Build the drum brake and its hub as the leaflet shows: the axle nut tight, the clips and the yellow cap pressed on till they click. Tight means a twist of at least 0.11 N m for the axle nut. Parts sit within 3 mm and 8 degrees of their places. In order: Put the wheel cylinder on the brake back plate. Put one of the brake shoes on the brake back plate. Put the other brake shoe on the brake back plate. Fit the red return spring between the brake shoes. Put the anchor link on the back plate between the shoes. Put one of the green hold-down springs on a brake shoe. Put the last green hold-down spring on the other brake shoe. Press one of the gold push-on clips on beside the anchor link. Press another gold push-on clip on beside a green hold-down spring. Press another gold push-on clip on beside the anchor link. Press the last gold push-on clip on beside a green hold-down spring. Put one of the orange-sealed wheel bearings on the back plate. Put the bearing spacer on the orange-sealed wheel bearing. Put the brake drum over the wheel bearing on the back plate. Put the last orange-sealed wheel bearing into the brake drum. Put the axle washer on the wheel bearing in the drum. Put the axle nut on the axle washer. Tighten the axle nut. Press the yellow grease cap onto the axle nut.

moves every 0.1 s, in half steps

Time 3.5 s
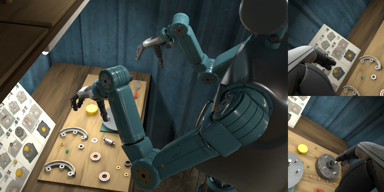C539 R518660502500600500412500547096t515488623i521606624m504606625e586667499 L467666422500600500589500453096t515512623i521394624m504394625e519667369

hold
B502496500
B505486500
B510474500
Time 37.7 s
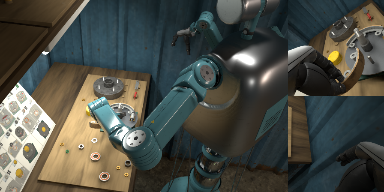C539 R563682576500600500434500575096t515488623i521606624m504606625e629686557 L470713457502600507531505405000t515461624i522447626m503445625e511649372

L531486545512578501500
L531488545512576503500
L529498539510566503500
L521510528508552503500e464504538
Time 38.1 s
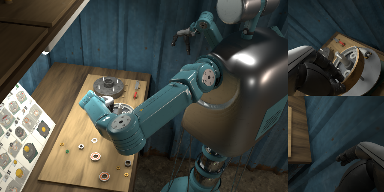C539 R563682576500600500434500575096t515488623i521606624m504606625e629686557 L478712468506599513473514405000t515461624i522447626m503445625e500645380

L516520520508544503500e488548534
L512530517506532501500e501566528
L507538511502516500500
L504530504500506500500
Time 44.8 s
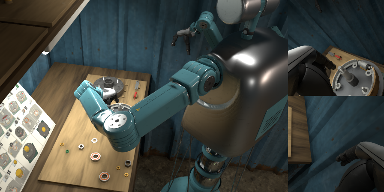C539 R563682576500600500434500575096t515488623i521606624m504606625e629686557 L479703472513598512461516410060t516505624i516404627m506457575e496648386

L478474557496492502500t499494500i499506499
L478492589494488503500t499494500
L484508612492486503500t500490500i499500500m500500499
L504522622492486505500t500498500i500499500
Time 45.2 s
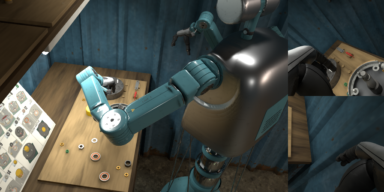C539 R563682576500600500434500575096t515488623i521606624m504606625e629686557 L476703492510599508468511406049t515496624i515408626m506457574e492659400

L526532622495484507500
L547540611495484507500
L562546602495486507500t500501500
L571550595495486507500
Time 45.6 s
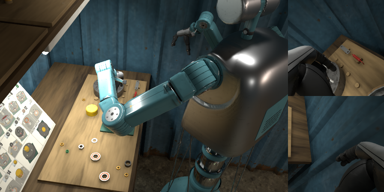C539 R563682576500600500434500575096t515488623i521606624m504606625e629686557 L486712515506600503478505403051t515498624i515408626m506457574e492670420

L575552592497486506500
L575552592497486506500
L573550590497486506500
L561540574496488504500
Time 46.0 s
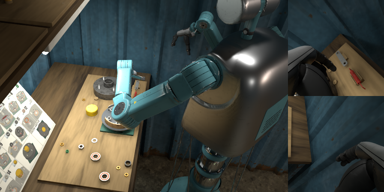C539 R563682576500600500434500575096t515488623i521606624m504606625e629686557 L501722534501600500488500401051t515498624i515408626m506457574e498679437

L544530549498492502500
L523518526500496502500
hold
L502502500
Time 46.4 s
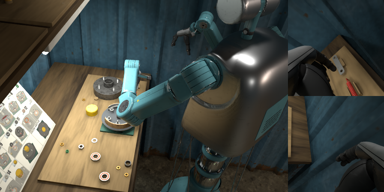C539 R563682576500600500434500575096t515488623i521606624m504606625e629686557 L506725539500600500491500400051t515498624i515408626m506457574e502682444

hold
L500502500
L500512500
L500524498
L500540498500502500500
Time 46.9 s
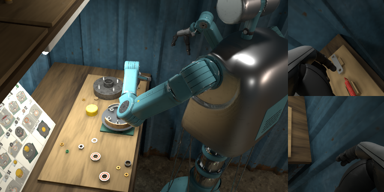C539 R563682576500600500434500575096t515488623i521606624m504606625e629686557 L506727539500600500491500400051t515498624i515408626m506457574e503683444

L500550498
L500542500
L500524500
L500512500
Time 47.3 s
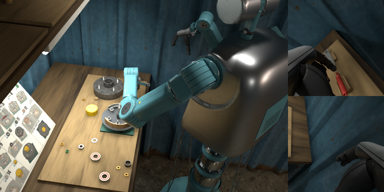C539 R563682576500600500434500575096t515488623i521606624m504606625e629686557 L506736539500600500490500401051t515498624i515408626m506457574e505685444

hold
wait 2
Lt500495500i500504500
hold
Lt500495500i500504500
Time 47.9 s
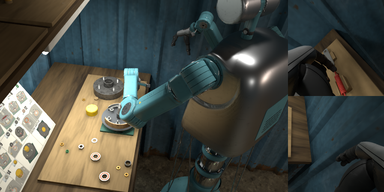C539 R563682576500600500434500575096t515488623i521606624m504606625e629686557 L506736539500600500490500401046t515495624i515411626m506457574e505685444

Lt500495500i500504500
Lt500495500i500504500
Lt500498500i500502500
Lt500497500i500503500m500500498
Lt500496500i500504500m500500497
Lm500500497
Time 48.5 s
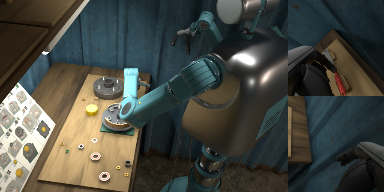C539 R563682576500600500434500575096t515488623i521606624m504606625e629686557 L506736539500600500490500401043t515493624i515413625m506457571e505685444

Lm500500497
hold
hold
L500482498
L499462494
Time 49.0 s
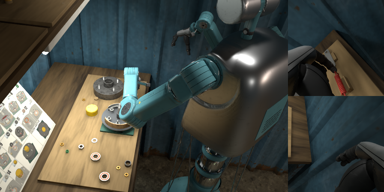C539 R563682576500600500434500575096t515488623i521606624m504606625e629686557 L506734539500600500490500401043t515493624i515413625m506457569e505685444

L497450470
L494446442
L490452415
L489460399
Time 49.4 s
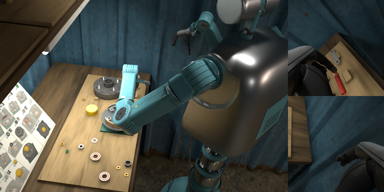C539 R563682576500600500434500575096t515488623i521606624m504606625e629686557 L504723525500600500490500401043t515493624i515413625m506457569e500682432

L488466391
L487466389
L485466389
L488470391
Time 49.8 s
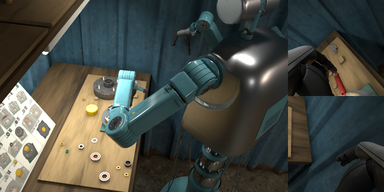C539 R563682576500600500434500575096t515488623i521606624m504606625e629686557 L501716502499600500490500401043t515493624i515413625m506457569e496672409

L489490403
L491512421
L494530450
L498536478
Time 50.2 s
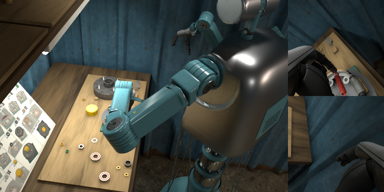C539 R563682576500600500434500575096t515488623i521606624m504606625e629686557 L499719487500600500490500401043t515493624i515413625m506457569e496659393

L497526494
hold
L500502500
hold
hold
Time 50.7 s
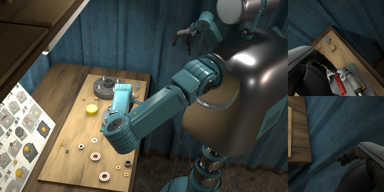C539 R563682576500600500434500575096t515488623i521606624m504606625e629686557 L499721487500600500490500401043t515493624i515413625m506457569e496660393

L500504500
L500506500
L502508500
L502508500500498500500
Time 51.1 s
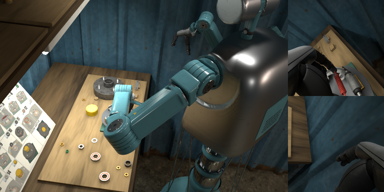C539 R563682576500600500434500575096t515488623i521606624m504606625e629686557 L499722487500600500490500401043t515493624i515413625m506457569e497660393

L500508500
L500508500
L502508500
L502506500
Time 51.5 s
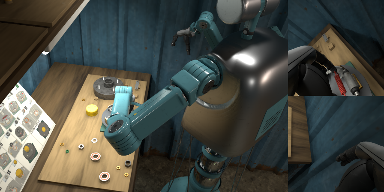C539 R563682576500600500434500575096t515488623i521606624m504606625e629686557 L500724487500600500491500400043t515493624i515413625m506457569e497661393

L500506500
L498508500
L500510500
L500510500
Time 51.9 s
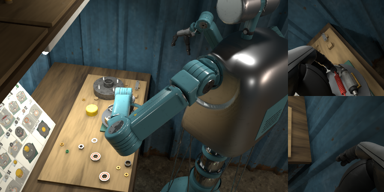C539 R563682576500600500434500575096t515488623i521606624m504606625e629686557 L500726487500600500491500400043t515493624i515413625m506457569e497662393

L500508500
L500500500
hold
hold
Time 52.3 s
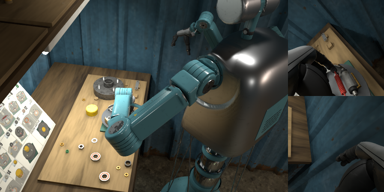C539 R563682576500600500434500575096t515488623i521606624m504606625e629686557 L500726487500600500491500400043t515493624i515413625m506457569e498662393

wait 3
Lm500500499
Lt500498500i500501500
Lt500501500i500499500m500500501
Li500499500m500500501
Lt500502500i500498500
Lt500502500i500498500
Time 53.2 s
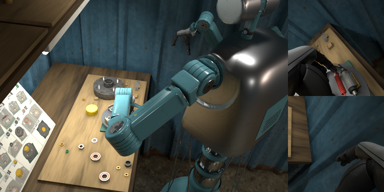C539 R563682576500600500434500575096t515488623i521606624m504606625e629686557 L500726487500600500491500400045t515494624i515411625m506457569e498662393

hold
hold
hold
L500490500
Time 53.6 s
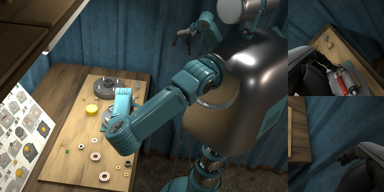C539 R563682576500600500434500575096t515488623i521606624m504606625e629686557 L500726487500600500491500400047t515495624i515410625m506457569e498662393

L500478498
L500472498
L500472500t500501500m500500502
L500480500m500500503
